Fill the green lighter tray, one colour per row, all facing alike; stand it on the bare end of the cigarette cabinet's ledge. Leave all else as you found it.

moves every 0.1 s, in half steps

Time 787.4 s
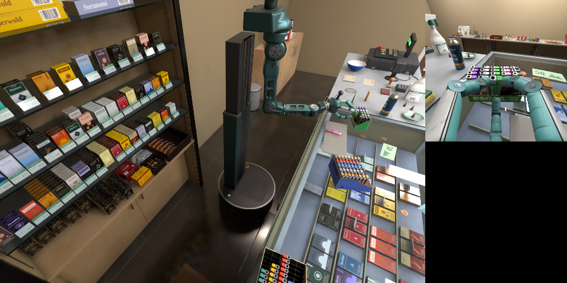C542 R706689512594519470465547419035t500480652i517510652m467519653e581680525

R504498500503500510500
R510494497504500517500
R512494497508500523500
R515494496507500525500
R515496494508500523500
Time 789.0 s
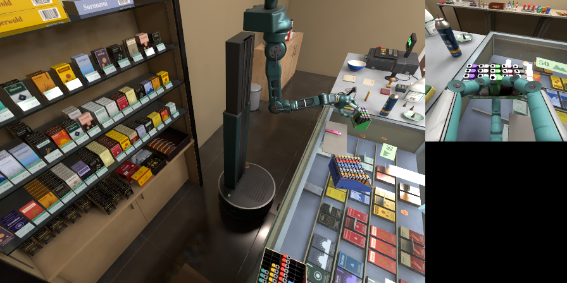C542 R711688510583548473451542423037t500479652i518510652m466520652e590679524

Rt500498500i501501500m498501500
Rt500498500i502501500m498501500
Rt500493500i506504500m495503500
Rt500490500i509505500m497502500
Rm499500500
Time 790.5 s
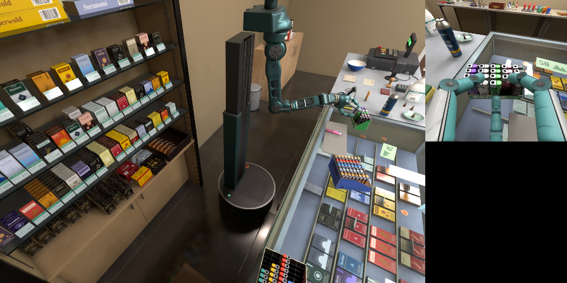C542 R710687511584548473452542423049t500468653i528516653m471517653e590679524

R495440508505494509500
R505420507512492521500i496498500m505497500
R517426488518494540500t500503499i497498499m503498499
R523448470524498557500t500501500i499499500m502499500
R509476453527504567500
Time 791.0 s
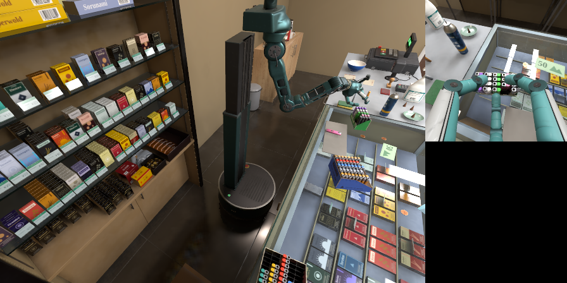C542 R712671510573566483447539425037t500474652i523514652m476514652e610673518

R490502443530508574500
R470514442532510576500
R454516445532512576500
R442516445530514576500
R434518444530514576500
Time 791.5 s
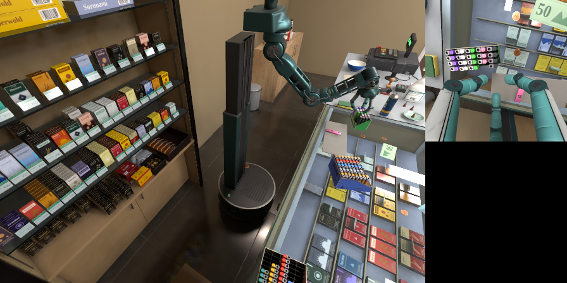C542 R702674494505600507420508440037t500474653i524514652m477513653e634654502

R427530446528514574500
R423548449527514569500
R424566459522514559500
R433574470517510546500
R457562485511506527500
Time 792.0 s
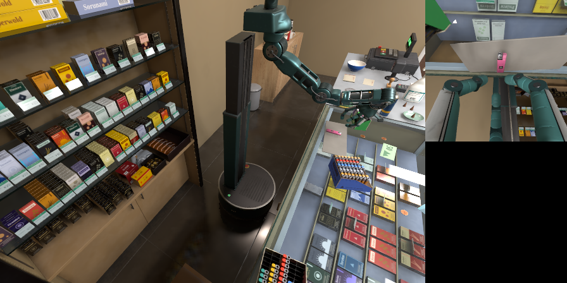C542 R680687483452582531419472448037t500474653i524514652m477513653e638642489

R482544496503502510500
R498524502
hold
R500502502500500500500
hold
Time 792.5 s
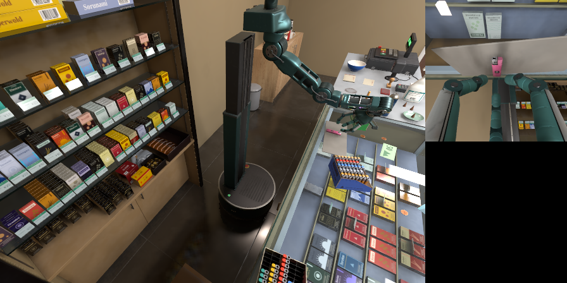C542 R678693483448579533420469448037t500474653i524514652m477513653e638642489

R500500498
hold
hold
R500510502498500496500
R498522502495498493500
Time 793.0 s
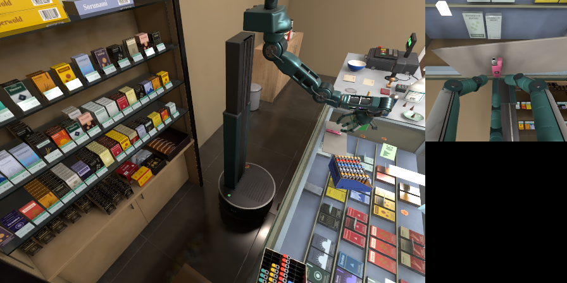C542 R678694482449579533420470449037t500474653i524514652m477513653e637642489

R496536500493498491500
R496544498493500489500
R498540498
R500528500
R500514500
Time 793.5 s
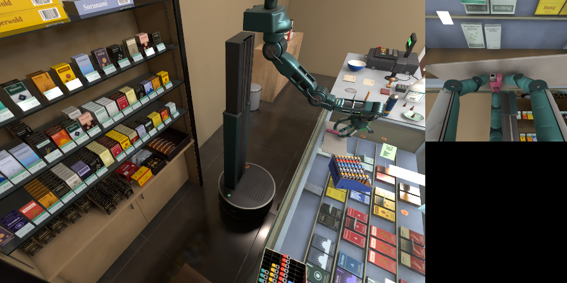C542 R678703482454584529418472449037t500474653i524514652m477513653e634648491

Rt500499500
Rt500498500
hold
Rt500502501i498499500m503498500
R500506500t500503501i496498500m505497500
Rt500504501
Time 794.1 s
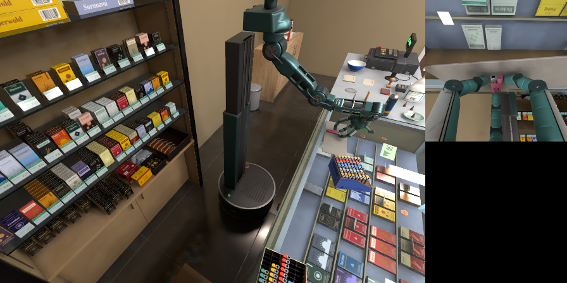C542 R678704482454584529418473449032t500476652i522513652m479512653e634648491

Rt500505500i496498500m505497500
Rt500505500i496498500m504498500
Ri496498500
Rt500507497i490494495m510494495
Rt500513493i483490490m516491490
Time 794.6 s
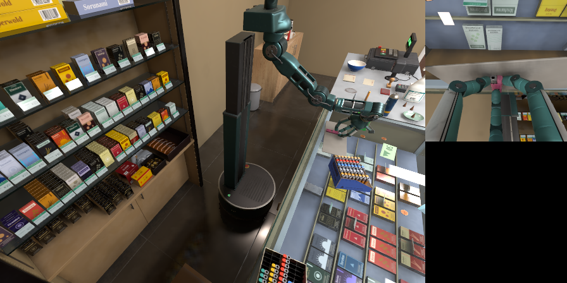C542 R678704482454584529418473449022t500480653i518511653m486508652e634648491

Rt500512494i486492492m512493492
Rt500510495m506497496
Rt500514494i483490491m504498498
Rt500515493i481489489m504497498
hold
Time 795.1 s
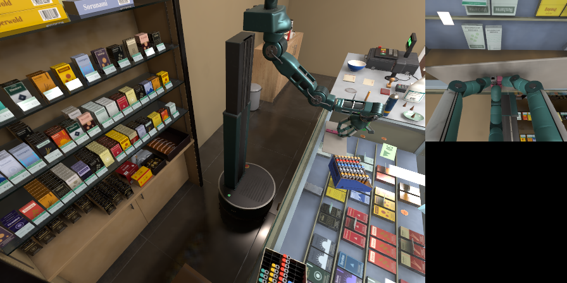C542 R678704482454584529418473449010t500481652i517510652m499500644e634648491

R496498498m502499499
R498484498500498500500t500514493i483490490
R504464500500498498500t500511495i486492493m496502503
R519432506497498488500t500506498i492495497m491505506
R535406514497494475500t500504498i494497497m489506506
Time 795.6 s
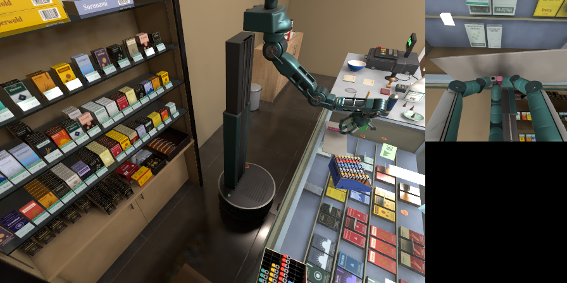C542 R680696482457586528418476449011t500481652i518510652m498501645e634648491

R546394525496488463500t500505498i493496497m493504504
R553394534495484453500t500507497i491495495m499501500
R555408548490480441500t500510496i488493494m504498498
R556430560488478430500t500512494i485491492m507496495
R555460564484480424500t500514494i483490491m508495495
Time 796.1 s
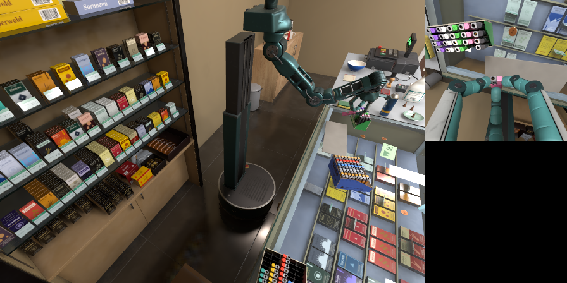C542 R695671492500599517424511436014t500481652i517510651m495503647e633653497

R553480564482482422500t500515493i482489490m507496495
R542478561478488421500i481489489
R526464555476494421500i482489490m501499499
R507450549475500419500
R491448545474502421500t500513494i483490491m498501502
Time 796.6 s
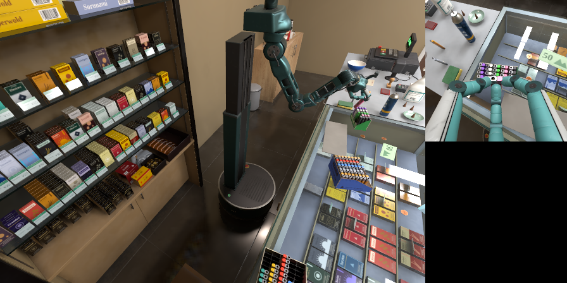C542 R706661508567575500452543424010t500481652i517510651m501499642e614671512

R480478540478502427500
R472518533483502438500
R464560512487510452500
R463590490489520469500t500512494i484491491
R469604472492524483500
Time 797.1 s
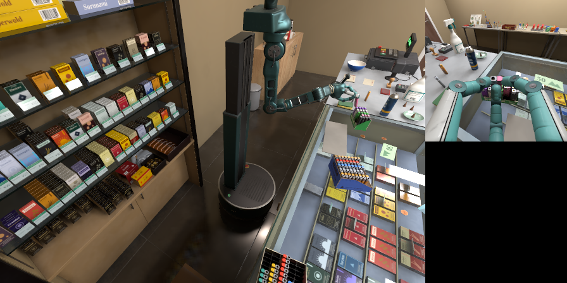C542 R699667513594531484469550419010t500481652i517510651m500500644e580680525

R480602466493524491500t500508497i490494495m494503503
R497578474494516497500t500504498i494496497m490506505
R512548485m491505505
R515520494t500505498m495503503
Rt500507497i492495496m501500500
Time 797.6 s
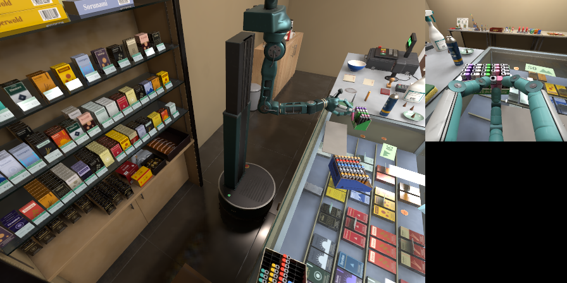C542 R698685507592527472462548421017t500480652i518510652m491505648e575680527

Rt500508497i491494496m503498499
Rt500509497i490494496m504498498
hold
Rt500508497m501500499
Rt500507497m490506504
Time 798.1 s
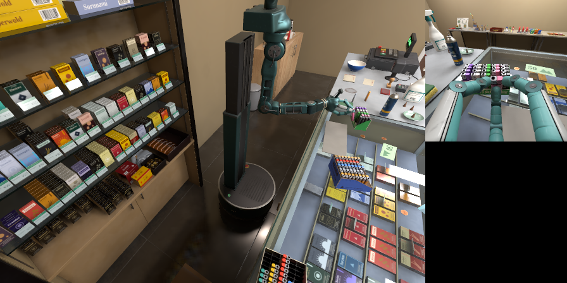C542 R698685507592527472462548421015t500481652i518510652m494503647e575680527

Rm491505503
Rm491505503
Rm491505502
Ri490494495m491505502
Rm491505501
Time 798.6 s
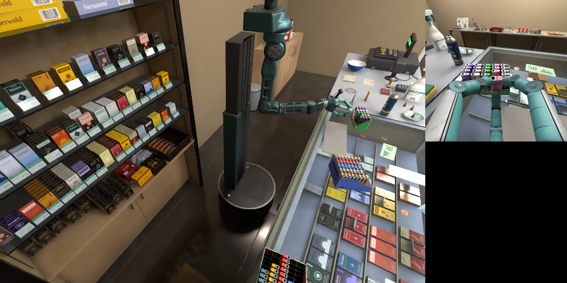C542 R698685507592527472462548421025t500481652i518510652m481511651e575680527

Rm491505501
hold
hold
hold
R500498500502500496500
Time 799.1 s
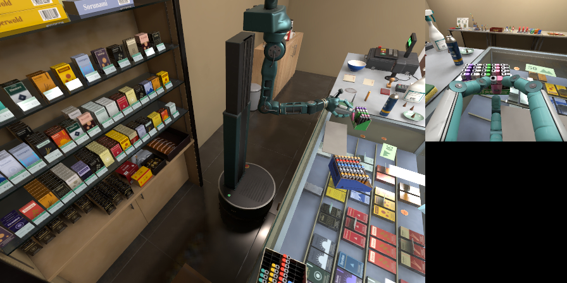C542 R698685507592527472462548421031t500481652i518510652m472516652e575680527

R502496500505498492500
R506498499505498492500
R512500497500500496500
R517502496
R519504494
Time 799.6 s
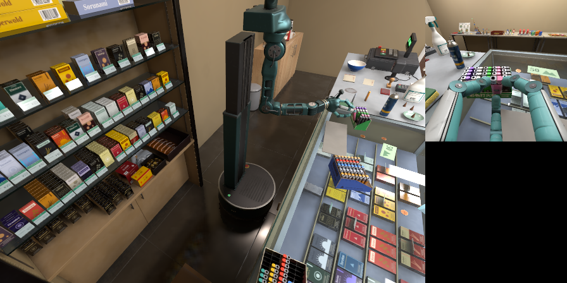C542 R700684507593524473464551422032t500481652i518510652m472516652e577680526

R519506492
R519508494
R513510495
R506512499
R502510500
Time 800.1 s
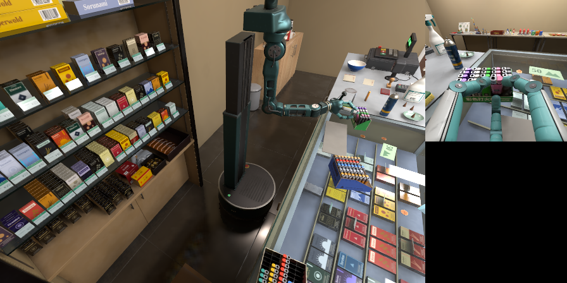C542 R704687505593524473464551422032t500481652i518510652m472516652e581680525

R500508500
R500506500
R500504500
R498502502
R496502502
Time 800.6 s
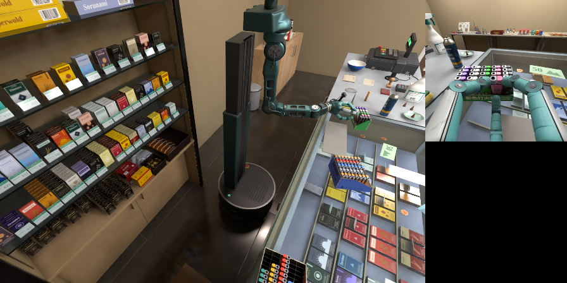C542 R704688505593524473464551422032t500481652i518510652m472516652e581680525

R496500502
R496500502
R500500500501500506500
R504498498505500511500
R510496497506500517500
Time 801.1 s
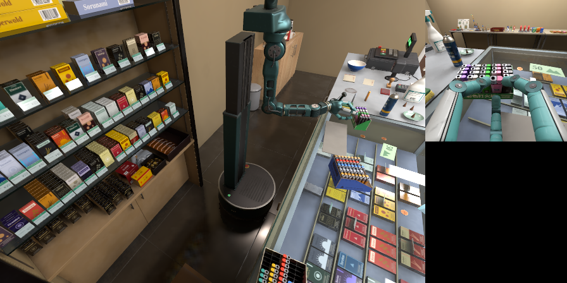C542 R704688506592528474463551422032t500481652i518510652m472516652e581680525

R515494496506500521500
R515494496508500523500
R515496496509500525500
R515496494508500523500
R513498493506500519500
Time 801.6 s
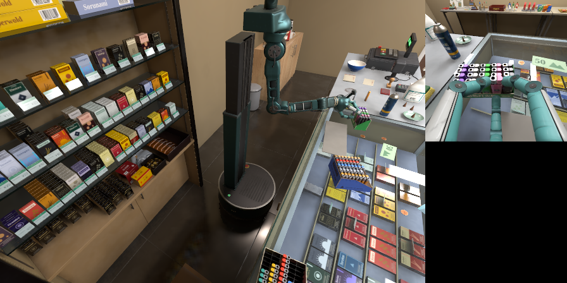C542 R708688504584548476452547426032t500481652i518510652m472516652e588680523

R508500497505500513500
hold
hold
hold
Rt500504499i495497498m496502500
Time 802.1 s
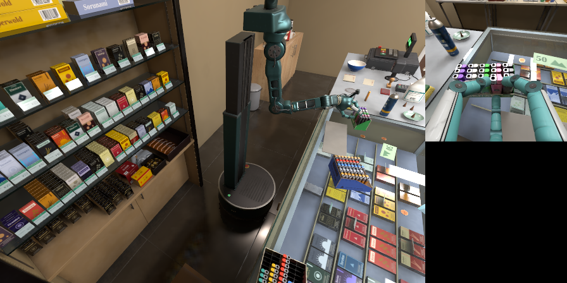C542 R709688504582553477450546426032t500481652i518510652m472516652e591679522

Rt500501500i499500500m499500500
Rt500499500i501500500
Rt500499500i501501500m500500499
Rt500498499i502501499m499501500
Rt500497499m497502500
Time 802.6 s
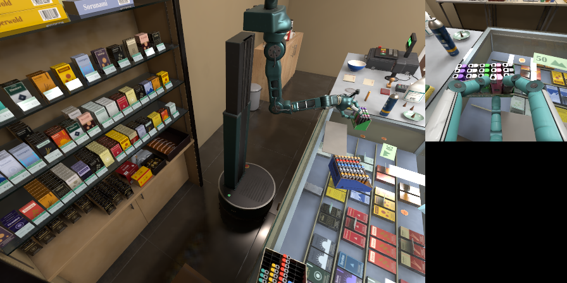C542 R709688504582553477450546426036t500478653i520512652m470517652e591679522

Rt500488500i509505500m493504501
Rm495503500
Rt500492500m498501500
Rm502499500
Rm503498500
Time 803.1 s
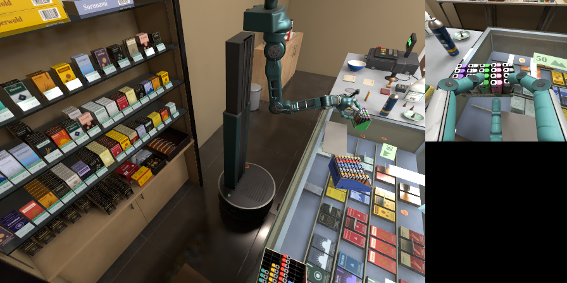C542 R709688504582553477450546426054t500467652i529517652m466519652e591679522

Rm504498500
Rm504498500
hold
Rm502499500
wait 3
R496484502t500494500i506503500m495503500
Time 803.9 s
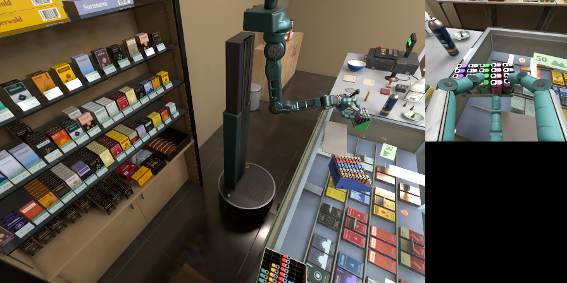C542 R709688504582553477450546426050t500467652i529517652m471517652e591679522

R494462503496500500500t500488500i510506500m490506500
R492432499480498496500t500484500i514508500m486508500
R495408491461496492500t500482500i516509500m484509500
R504408482439494487500t500482500i517510500m484509500
R515418477425492486500t500487500m487507500
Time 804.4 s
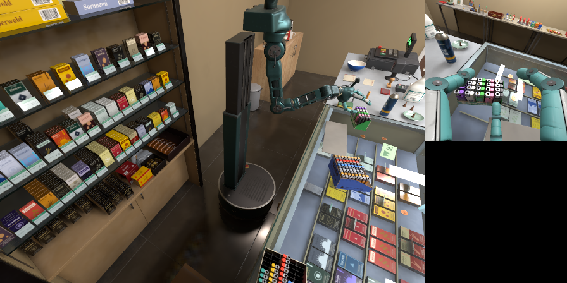C542 R708669502585540466454526415093t500444652i547527653m453527653e593679522

R520426480419492485500
R523428488417492485500
R522430498419490485500t500499500
R519432506419490487500
R518438516417488487500
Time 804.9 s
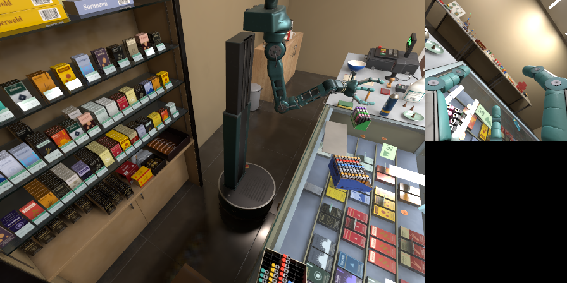C542 R714648499591497459461463416109t500437652i554531652m445531653e599677521

R519440524417486489500
R519448532419486489500
R518456538419486489500
R515464544417486491500
R513470548416486493500
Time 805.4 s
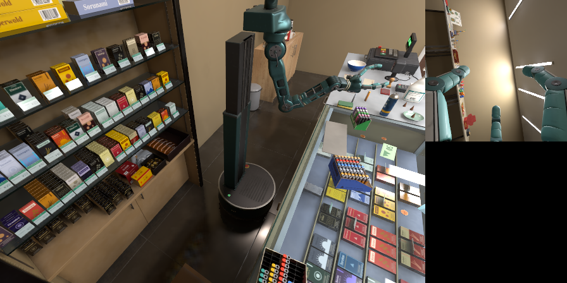C542 R719634509593465488463416460109t500437652i554531652m445532653e605675520

R512480552418484495500
R510492553418484495500
R508502551418484495500
R509512549418484497500
R507522547418482499500
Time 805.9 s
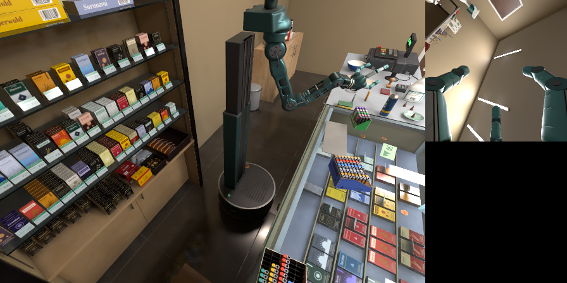C542 R721632523590466526461410519109t500437652i554531652m445532653e609674521

R505530543417482501500
R504538535417482503500
R503544528419482503500
R502550520419480505500
R499556512419480507500
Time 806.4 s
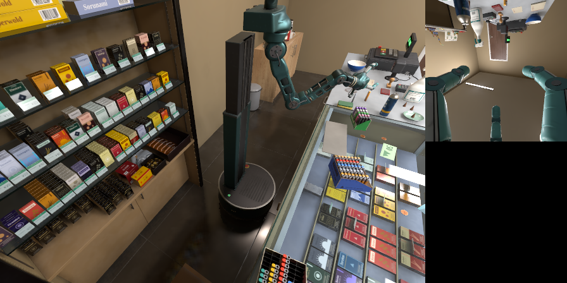C542 R722643534583500555454446570109t500437652i554531652m445532653e614672521

R496558502419480507500
R495558493419480509500
R494558481418480511500
R493558473418478513500
R492552465420478513500
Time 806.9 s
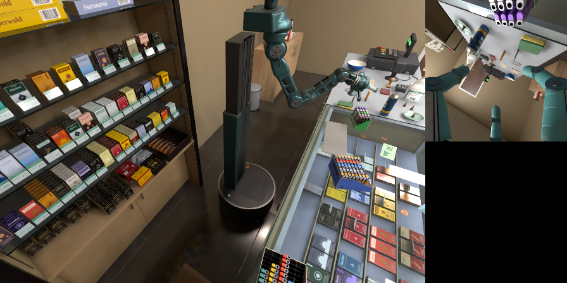C542 R721660532570550551440502580109t500437652i554531652m445532653e617670522

R491546457420480515500
R490540449420480517500
R488534442420478517500
R488526440424478518500
R490520445432482519500
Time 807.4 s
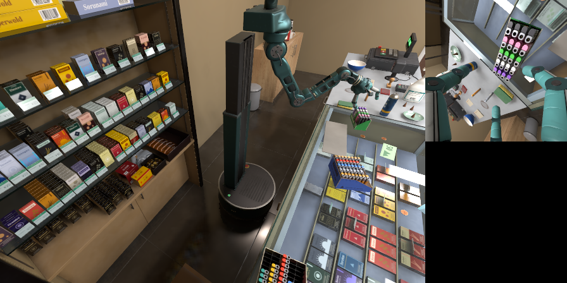C542 R717673516551586506421544544109t500437652i554531652m445532653e620669523

R492522459450488515500
R497526475471492509500
R497518490488496503500
hold
hold
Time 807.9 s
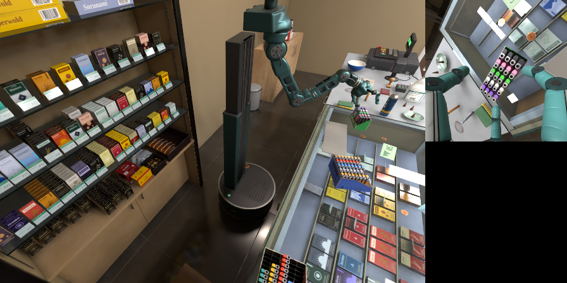C542 R716678509545588486416547526109t500437652i554531652m445532653e619669524

R500500500500500500500
R500502500
R502512500502500504500
R502524498503500508500
R502538498504500515500
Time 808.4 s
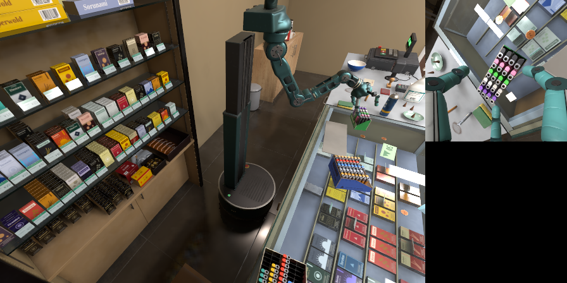C542 R716680509542590487414544527109t500437652i554531652m445532653e619669524

R502550498504500519500
R502556498506500519500
R502558498506500519500
R504558498506500521500
R504554500506500519500
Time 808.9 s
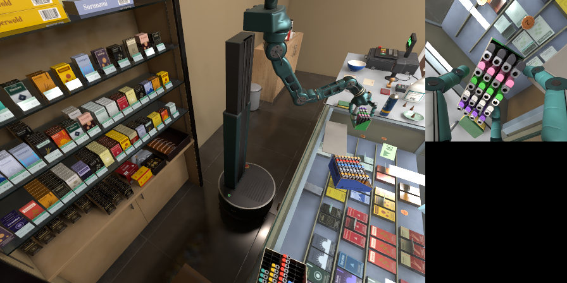C542 R716697509523597493407524529109t500437652i554531652m445532653e624666523

R502544500506500515500
R500530500503500510500
R498514500501500506500
hold
hold
Rt500504500i498499500m502499500
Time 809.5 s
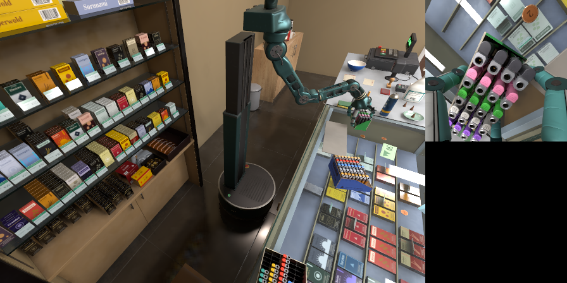C542 R716703509516599495406517529109t500437652i554531652m445532653e626664522

Rt500509500i493496500m507496500
Rt500512500i490494500m510494500
Rt500509500i490494500m510494500
R500500500t500505500i490494500m510494500
Rt500492500i490494500m510494500
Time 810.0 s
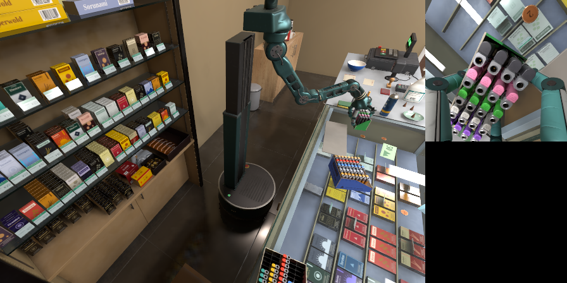C542 R716703509516599495406517529087t500448652i545526652m455526653e626664522

Rt500496500i497498500m503498500
Rt500502500i493496499m506496499
Rt500514499i487492497m513493497
hold
Rt500513499i487493497m513493497
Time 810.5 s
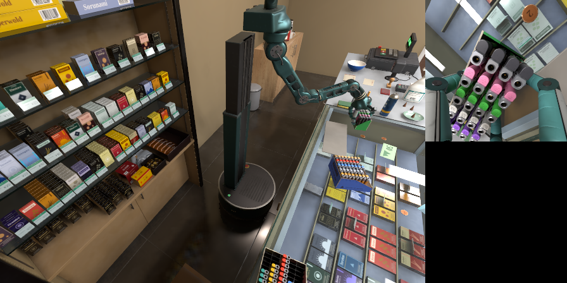C542 R716703509516599495406517529075t500446652i536521652m464521652e626664522

hold
hold
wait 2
R504500498
hold
hold
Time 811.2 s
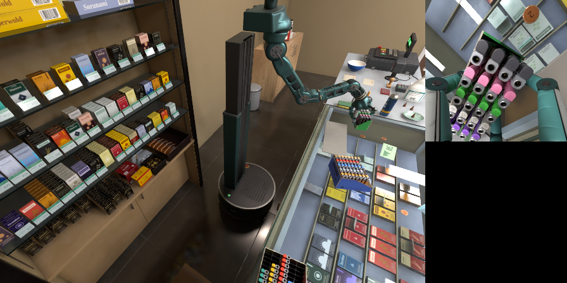C542 R717703509516599495406517529073t500447652i535520652m465520652e627664522

hold
R500490500
R496480498500502500500
R481468486500508500500
R459462471500518500500
R434468461500528500500
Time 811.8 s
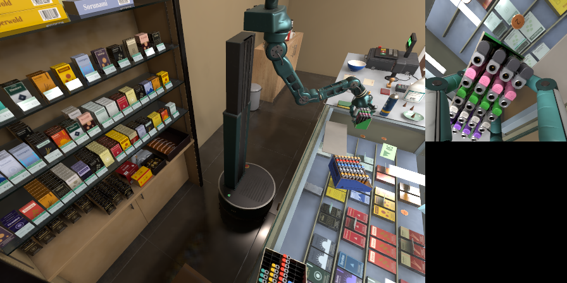C542 R713697505515599494408516535070t500446652i533519651m467519651e625665521

R417474453500534500500
R409480452500536500500
R406484456500538500500
R404486461500540500500
R401486465500540502500
